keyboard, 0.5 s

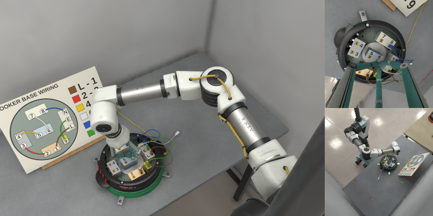R -104 1015 617, 23 96 15, 80 -27 53, 3, tips 0 -6 199, 7 5 200, -8 5 200. Base. Camera 1127, 1 77 64, 100 -1 0

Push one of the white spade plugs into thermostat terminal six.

> a1 f5 x3
